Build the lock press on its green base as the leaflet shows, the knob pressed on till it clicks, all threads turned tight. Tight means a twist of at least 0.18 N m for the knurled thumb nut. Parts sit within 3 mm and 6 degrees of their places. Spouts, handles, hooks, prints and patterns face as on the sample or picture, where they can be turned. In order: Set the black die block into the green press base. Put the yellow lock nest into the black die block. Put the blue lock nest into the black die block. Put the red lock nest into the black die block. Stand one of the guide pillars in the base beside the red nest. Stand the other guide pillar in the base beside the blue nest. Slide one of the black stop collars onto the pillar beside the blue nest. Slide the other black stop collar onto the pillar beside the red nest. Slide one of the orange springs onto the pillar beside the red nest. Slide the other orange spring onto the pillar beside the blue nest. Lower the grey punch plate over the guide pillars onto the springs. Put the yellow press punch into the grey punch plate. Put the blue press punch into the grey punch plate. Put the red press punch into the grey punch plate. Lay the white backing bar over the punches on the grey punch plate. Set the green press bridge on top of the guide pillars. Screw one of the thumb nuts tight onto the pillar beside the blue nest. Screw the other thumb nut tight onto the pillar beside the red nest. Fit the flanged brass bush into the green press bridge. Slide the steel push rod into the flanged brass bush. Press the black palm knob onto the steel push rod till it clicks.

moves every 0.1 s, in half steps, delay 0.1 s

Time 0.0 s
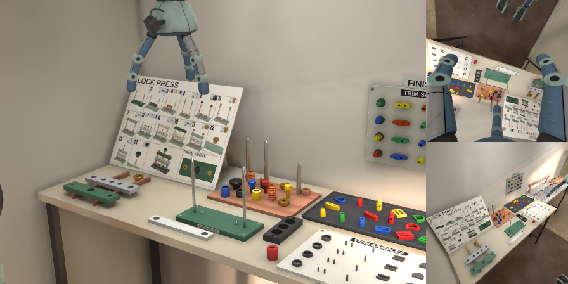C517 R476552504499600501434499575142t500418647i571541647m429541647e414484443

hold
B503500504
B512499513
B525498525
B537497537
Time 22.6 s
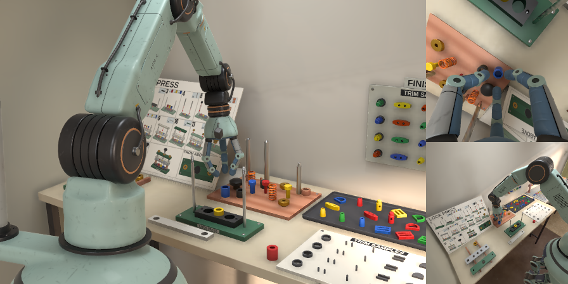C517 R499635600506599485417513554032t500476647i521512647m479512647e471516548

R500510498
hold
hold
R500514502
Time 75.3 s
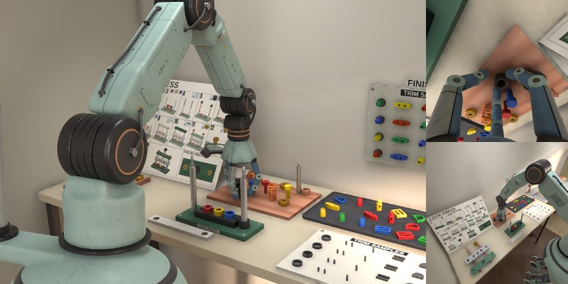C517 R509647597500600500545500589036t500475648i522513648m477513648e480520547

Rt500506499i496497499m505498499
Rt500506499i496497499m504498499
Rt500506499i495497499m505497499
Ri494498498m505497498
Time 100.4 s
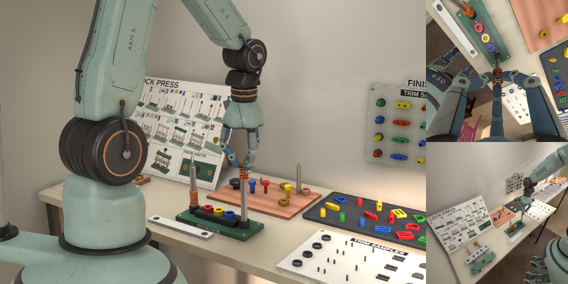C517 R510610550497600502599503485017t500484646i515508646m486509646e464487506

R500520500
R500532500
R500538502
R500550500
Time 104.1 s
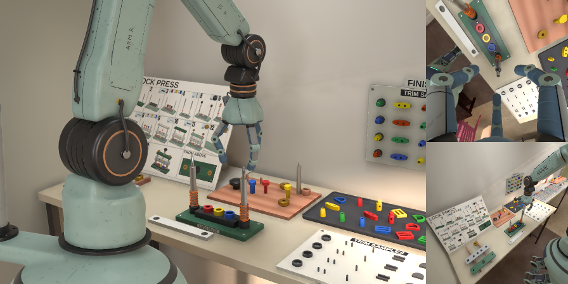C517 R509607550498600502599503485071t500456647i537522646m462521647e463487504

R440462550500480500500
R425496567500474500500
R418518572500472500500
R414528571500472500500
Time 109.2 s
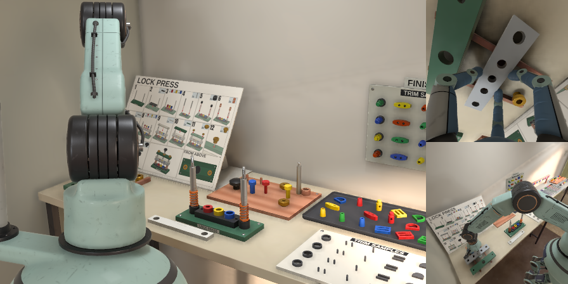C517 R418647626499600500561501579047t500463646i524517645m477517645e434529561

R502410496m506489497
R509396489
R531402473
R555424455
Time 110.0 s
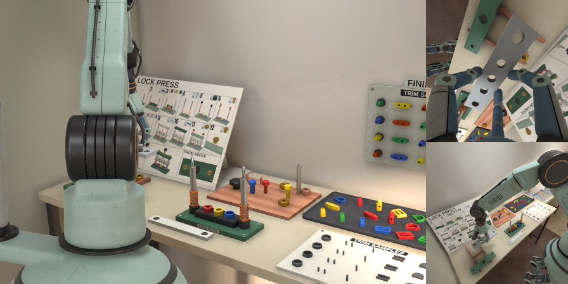C517 R436616612499600501561500579047t500463646i524516645m477516645e443505542

R583464432i491493496m509492496
R585464432
R583466434
R583466434
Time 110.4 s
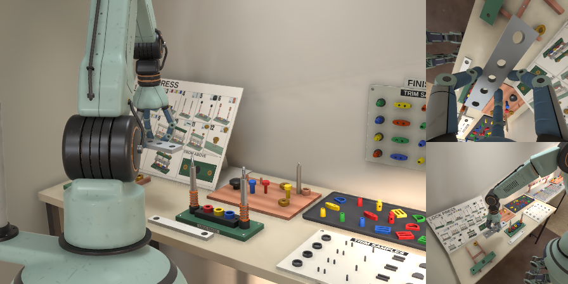C517 R454609598499600501561500579046t500463646i523517645m478516645e450495528

R585464432
R583464432i493491497m508491496
R583464432
R585464432
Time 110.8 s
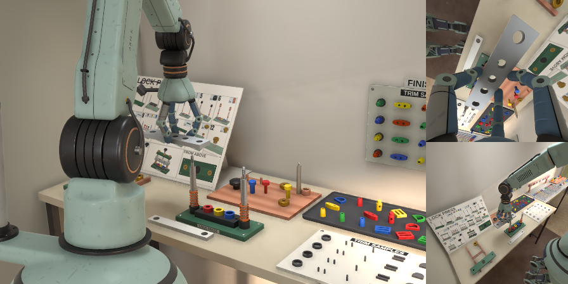C517 R472601583498600501561500579045t500463646i522516644m478516645e454489515

R587464433
R583472436
R572506443
R557542456
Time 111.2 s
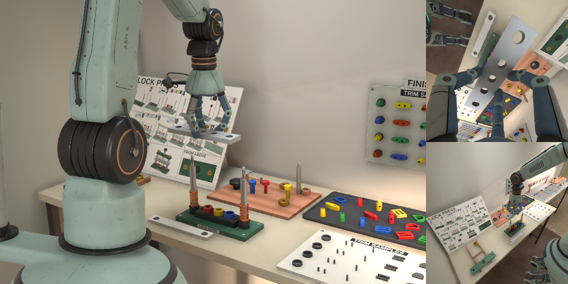C517 R490595568499600501561500579045t500463646i522516645m478516645e455485504

R533558477i494491497m507490496
R513556493500500498500
R502534500
hold
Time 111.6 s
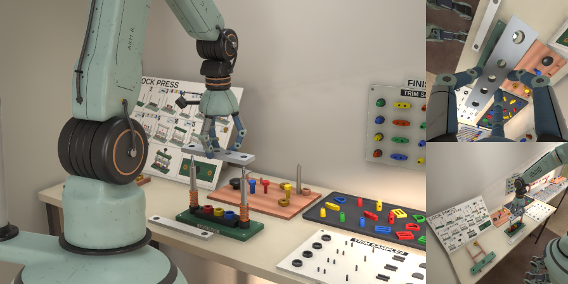C517 R496607564499600501561500579045t500463646i522516645m478516645e460487507

R498498500
hold
R500500500
R500504500498502502500
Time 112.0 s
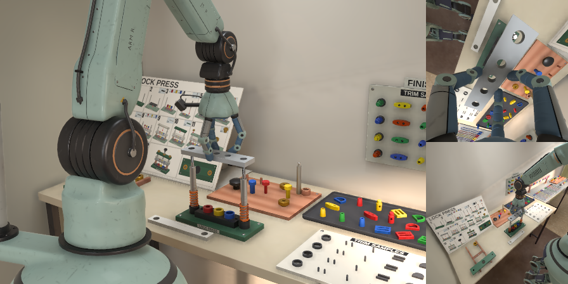C517 R496607564499600501561499579045t500463646i522516645m478516645e460487508

R500508500496502504500i495490497m506489496
R500518500
R500528500
R500532500
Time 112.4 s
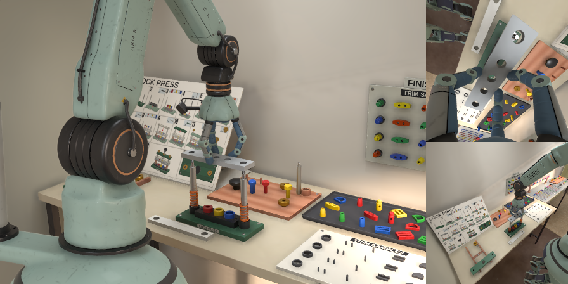C517 R496610564498600499562502579045t500463646i522516645m478516645e461488510

R500530500
R500520500
R500510500
R498508500
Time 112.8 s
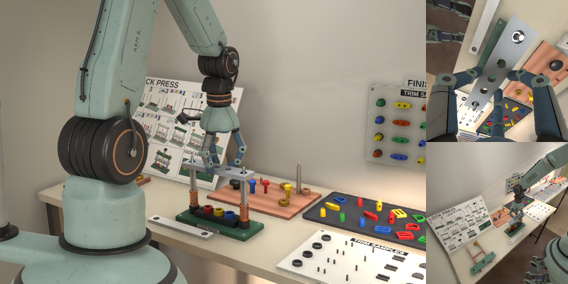C517 R496616564498600499562502579045t500463646i522516645m478516645e464490514

R500508500
R500504500
hold
Rm505490497
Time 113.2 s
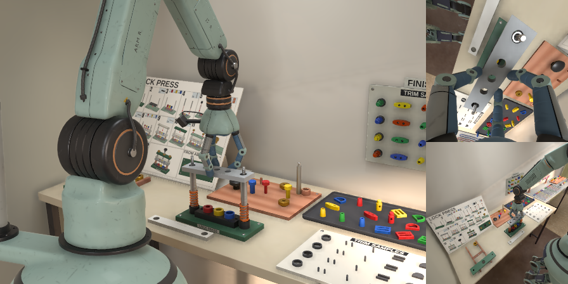C517 R496618564498600499562502579045t500462646i523516645m478516644e464491515

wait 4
R500498498
hold
hold
hold
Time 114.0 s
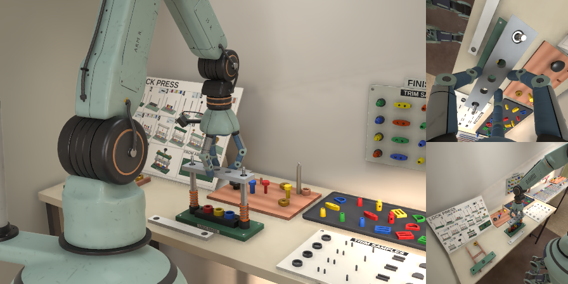C517 R496618564498600499562502579045t500462646i523516645m478516645e464490515

R498510498i496490497m504489497
R498522498
R498538500
R498548498
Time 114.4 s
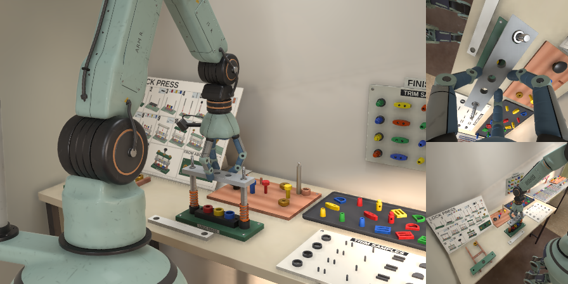C517 R496621564498600499562502579046t500462646i523516645m478516645e465491516

R498548498
R498542498
R498532498
R498520498
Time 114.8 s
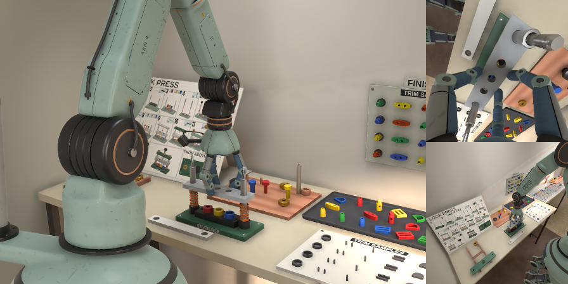C517 R496630564498600499562502579046t500462646i523516645m478516645e469495523

hold
hold
hold
hold
Rt500514496i495493497m505491497
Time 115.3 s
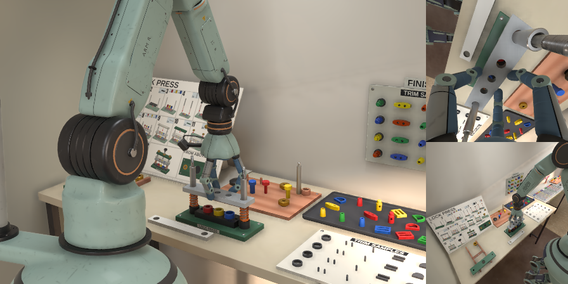C517 R496632564498600499562502579046t500463646i523516645m478516645e470497524

R500500498t500507499i498496499m502495499
Rt500499500i501500500m499500500
Rt500497500i502501500m498501500
Rt500496500i504501500m496502500
Rt500495500i509503501m490503501
Rt500498500i512504501m487503501
Rt500501500i512503501m490502501
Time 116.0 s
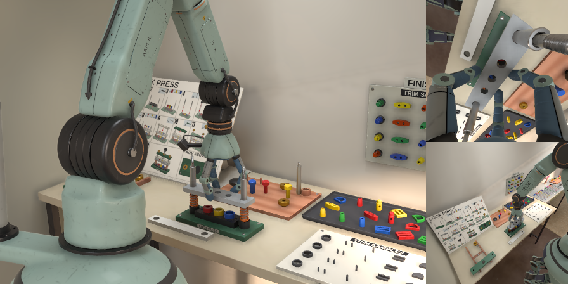C517 R496632563498600499562502579055t500458647i527518645m474519645e470497524

Ri505501501m496501501
Rt500502500i501500501
R498498500
R498488498
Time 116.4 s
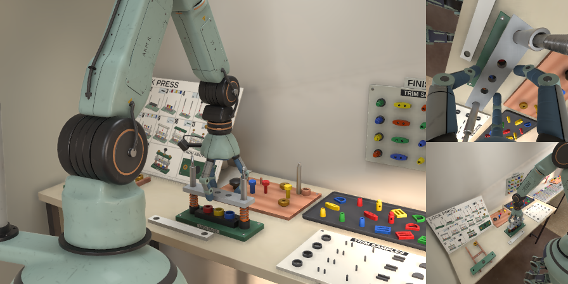C517 R496632563498600499562502579066t500459647i536521647m465521647e470497524

R498476498
R500478500
hold
hold
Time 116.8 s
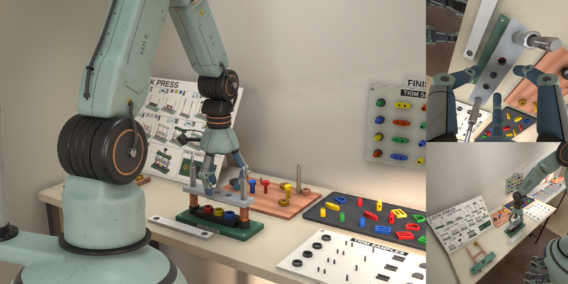C517 R496628563498600499562502579066t500459647i536520647m465521647e468495522

hold
hold
R511482507t500507500i494496500m506496500
R528470519t500512500i489494500m510494500
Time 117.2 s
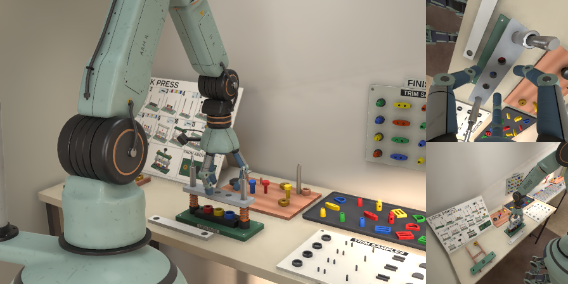C517 R496628563498600499562502579065t500459647i535520647m465521647e468495522

R555486536t500512500i489494500m510494500
R579510554t500512500i489494500m510494500
R588520561500500498500t500503499i496498499m503498499
R588520561t500507498i492495497m508495497
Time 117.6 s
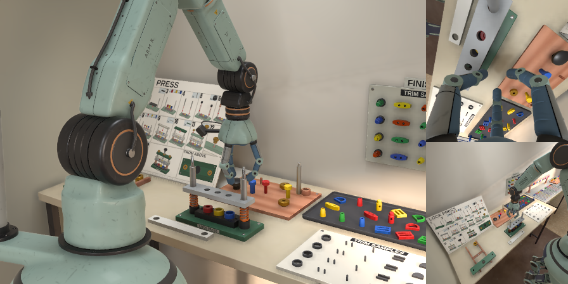C517 R509627572498600499562502579037t500474647i523513647m477514647e473498525

R590520560t500501499i498499499m502499499
R590522562502502498500t500506499i494496498m506496498
R592522562t500508497i490494496m509494496
R586522559t500499501i501500501m499500501
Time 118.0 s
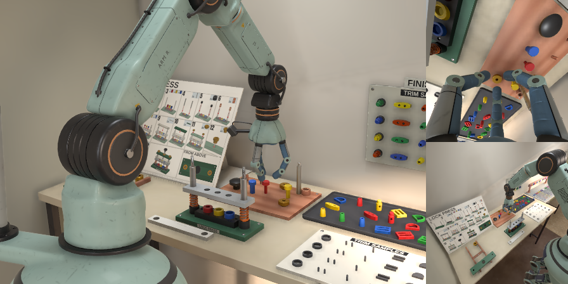C517 R529631586498600500562501578025t500479645i518510645m482510644e485510534

R564526543t500501500i497498500m503498500
R541530528t500497502i503502502m497502502
R519520514t500504499i495497498m505498498
Rt500498501i504503502m497502502
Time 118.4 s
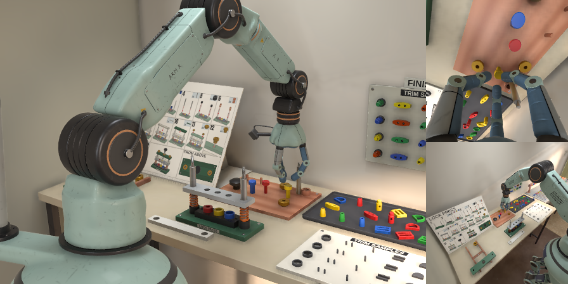C517 R542637594498600500562501578021t500480645i515509645m484509644e494524541

R500500500502500498500
hold
hold
R500520500t500499501
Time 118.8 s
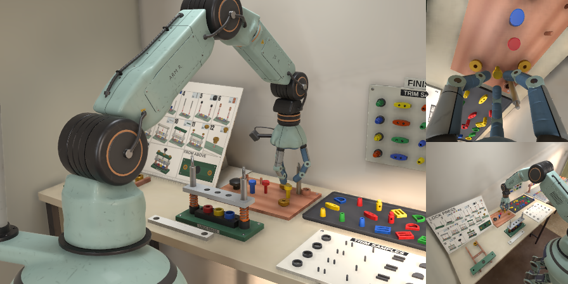C517 R542637594499600501562500578026t500479646i518511646m482510646e494524541

R498538500
R498530500
hold
R500500500
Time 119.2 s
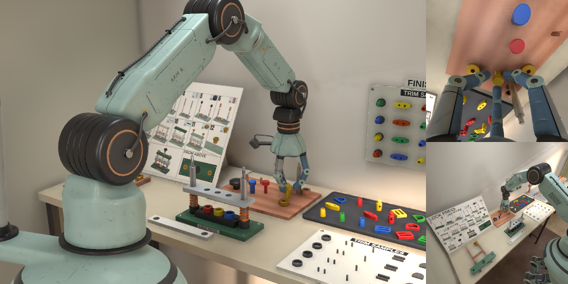C517 R542643594499600501562500578027t500478647i519511646m482511646e495527542

hold
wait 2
Rt500506500i496497500m504498500
hold
Rt500506500i496497500m504498500
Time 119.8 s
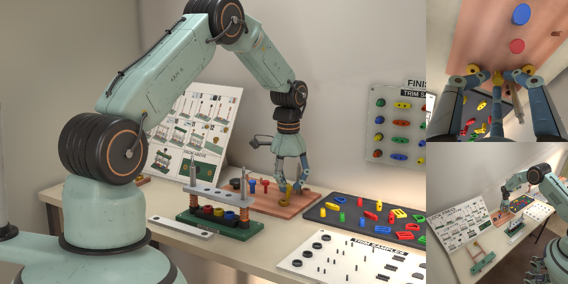C517 R542643594499600501562500578026t500479647i518511647m482510646e495527542

Rt500506500i496498500m504498500
Rt500502500i499500500m501500500
Rt500504497i494497497m505497497
Rt500507495i489494494m510494494
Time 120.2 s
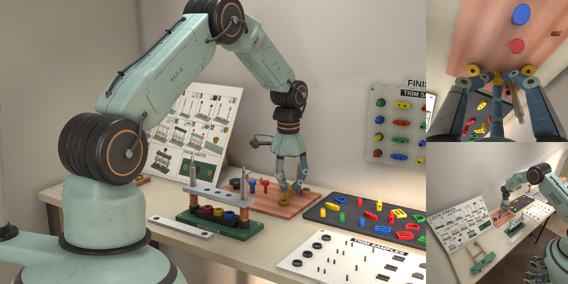C517 R542642594499600501562500578018t500485648i516509647m485509647e495527542

Rt500510495i487492493m513492493
Rt500509496
Rm512494494
hold
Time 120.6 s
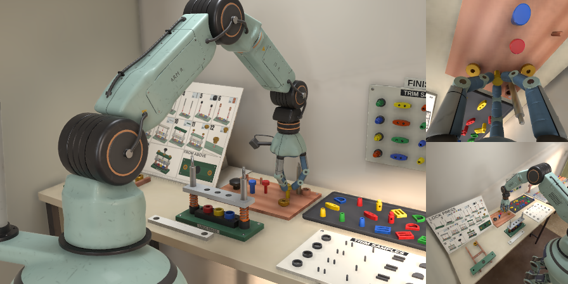C517 R542643594499600501562500578016t500485646i515508646m485508646e495527542

hold
R496474498
R489450493
R462446474500500498500
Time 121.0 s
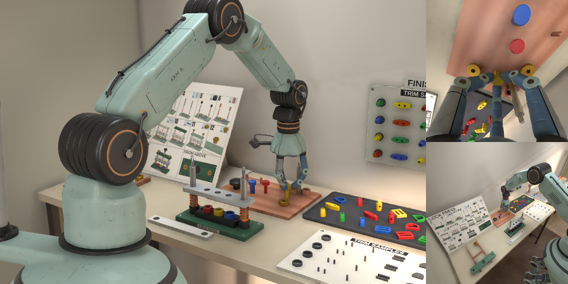C517 R541641594499600501562500578016t500485646i515508646m486508646e495526542

R434454455500500498500
R421458446
R419460443500500500500
R419462443502500500500
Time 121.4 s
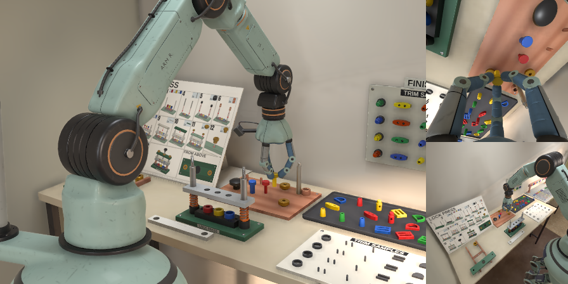C517 R529630586501600501562498578016t500485646i515508646m486508646e485511535

R419462443
R420462441500500500500
R419462443500500498500
R419462443
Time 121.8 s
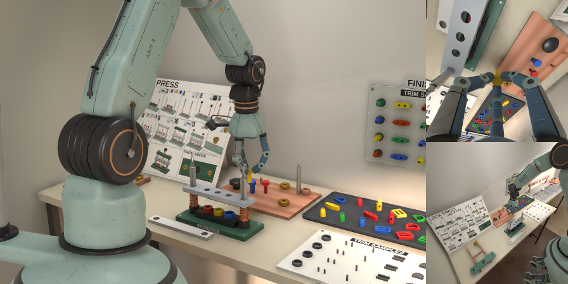C517 R512622574502600503562497578016t500485646i515508646m486508646e473497523

R423466446500500500500
R442486460
R466506476
R485510490
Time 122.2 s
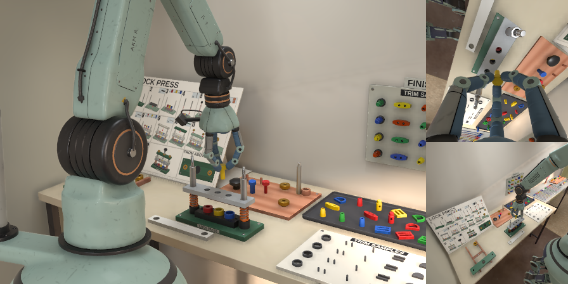C517 R496615563503600504562495578016t500485646i515508646m486508646e462488511

hold
hold
R500500500
R500502500
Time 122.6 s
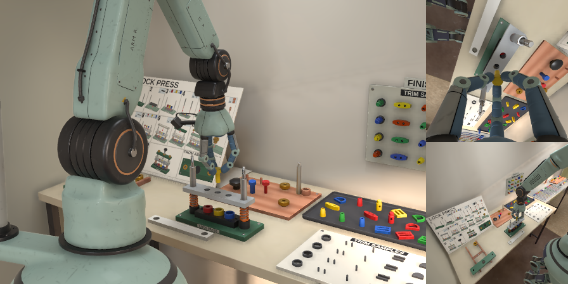C517 R494617561503600503562496578016t500485646i515508646m486508646e461488511

R498510500500500502500
R498520500
R500532500500500502500
R500538500
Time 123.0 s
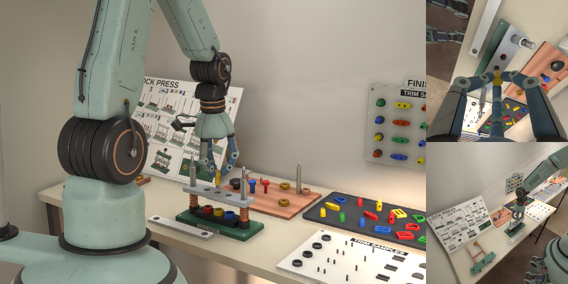C517 R494619561502600503562496578016t500485646i515508646m486508646e462489513

R500540500i487493493m513495494
R500534500
R500526500
R500516500
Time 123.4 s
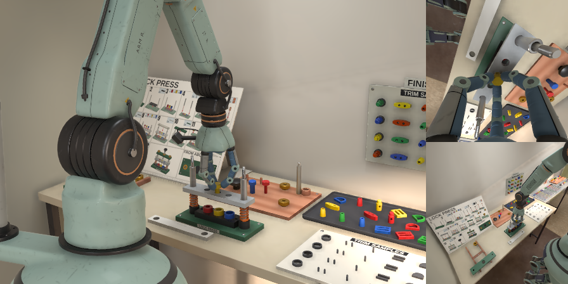C517 R494627561501600503562497578016t500485646i515508646m486509646e466492518

hold
hold
hold
R500500500500496500500t500504498i493497497m506497497
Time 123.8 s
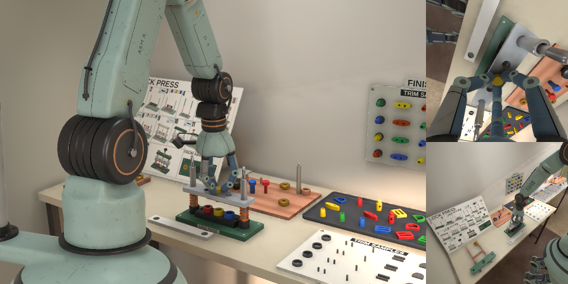C517 R494629561501600503562497578016t500485646i515508646m486509646e467493520

R500500500500494500500t500501500i499500500m501500500
R500498500500496500500t500498500i502501500m498501500
R500490500500498500500t500496500i504502500m497502500
R502468502500496500500t500496500m497502500
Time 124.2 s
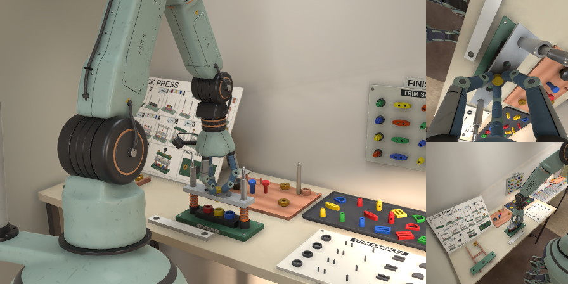C517 R494629561501600503560497580020t500484647i516509647m484510647e467493520

R509454513498490500500t500496500
R526472543498468500500t500497500
R542502575498446500500m499500500
R551520592498436500500
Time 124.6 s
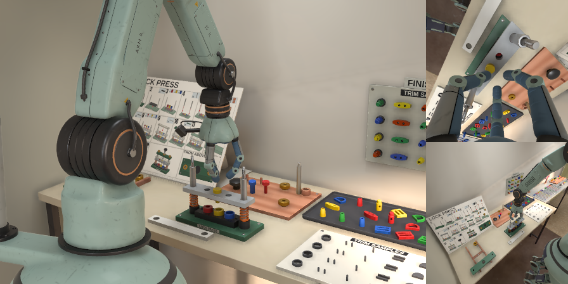C517 R497622567501600503545497589027t500479646i519511647m482511647e466492518

R551528592498436500500t500499500
R551530592498436500500
R551530592500436498500
R551530592500436500500
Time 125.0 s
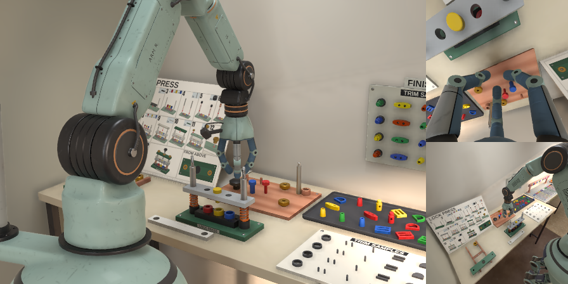C517 R509628587499600500498499600028t500478646i519511647m481511647e474503532

R547530585500440500500
R536534564500454500500
R520534538502470498500
R508520517502486498500
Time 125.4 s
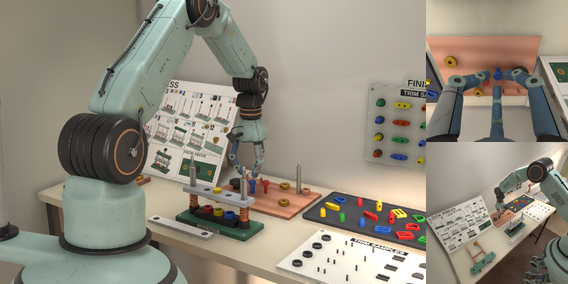C517 R518636603499600499460500592028t500478646i519511647m481511647e482518544

hold
R500500500
hold
R500504500
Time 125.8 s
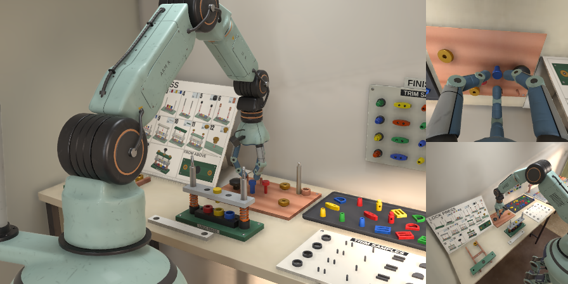C517 R518637605500600500457500590028t500478646i519511647m481511647e483521546

R500520498
R500536498500502500500
R500528500
hold
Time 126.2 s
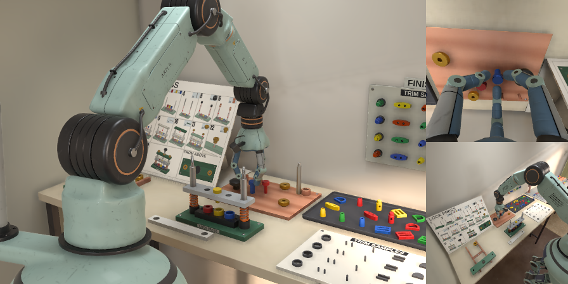C517 R518642604499600500458500591028t500478646i519511647m481511647e483523547

R500500500
hold
Rt500505500i495497500m504498500
hold
Rt500505500i495497500m504497500
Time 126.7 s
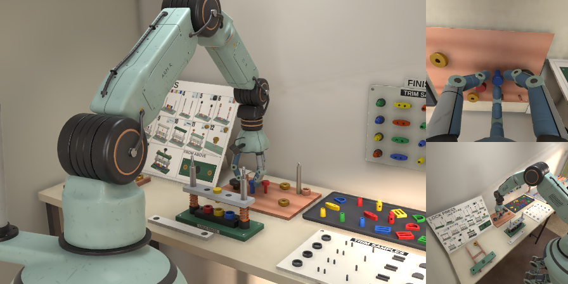C517 R519643604500600500458500591026t500479646i518510647m482511647e484523548

Rt500505500i495497500m505497500
Rt500505500i499500499m500500499
Rt500501499i496498498m503499498
Rt500504497i491495495m508495495
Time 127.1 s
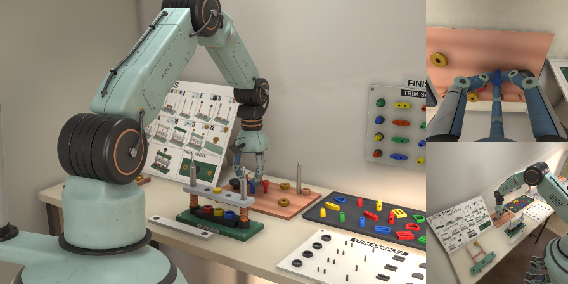C517 R519643604500600500458499591018t500484647i515508648m484509647e484523548

Rt500507496i487492493m513492494
Rt500509496i486493493m514492494
Rt500509496m513494494
hold
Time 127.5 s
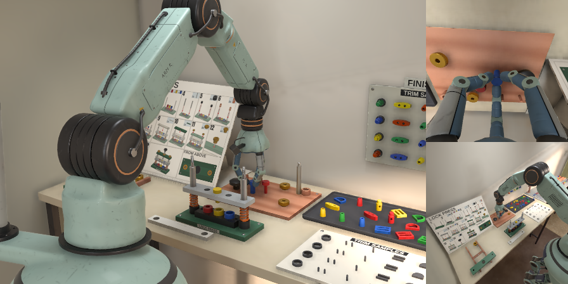C517 R519643604500600500458500591016t500484646i514507647m485508646e484523548

hold
R498476498m513493493
R497452490
R486442460
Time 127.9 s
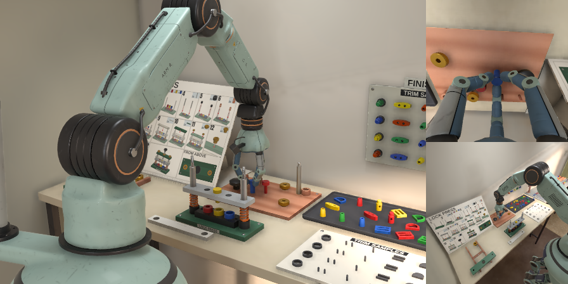C517 R518641604500600500458500591016t500484646i514507647m485508647e483522547

R475446433502498500500
R470450418
R469452414500498498500
R469454414
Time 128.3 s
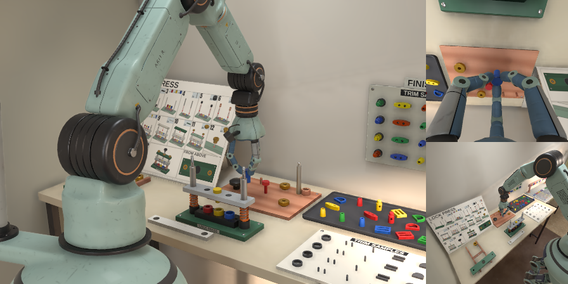C517 R514629592500600502457498590016t500484646i514507647m485508646e478508537

R469454414500498500500
R469454412500498500500
R471456415
R469460414500498500500
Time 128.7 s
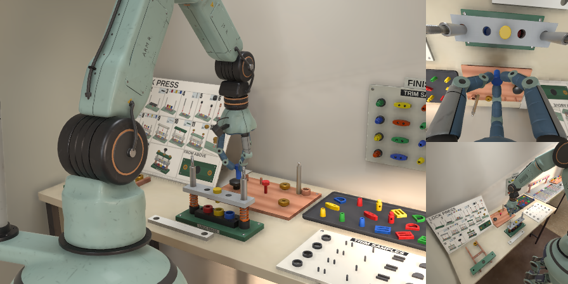C517 R507619573501600503456498590016t500484646i514507647m485508646e470495521

R470468418
R480500446
R491528473498500500500
R499526492
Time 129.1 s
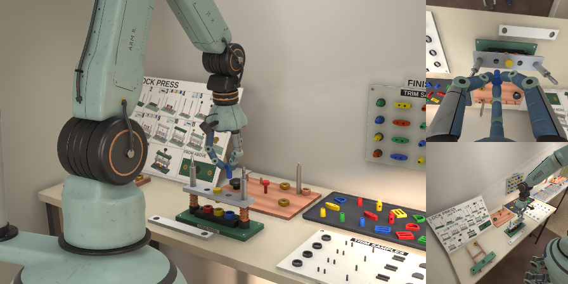C517 R501614557502600504455497589016t500484646i514507647m485508646e462488508

hold
hold
hold
R498512502500498500500
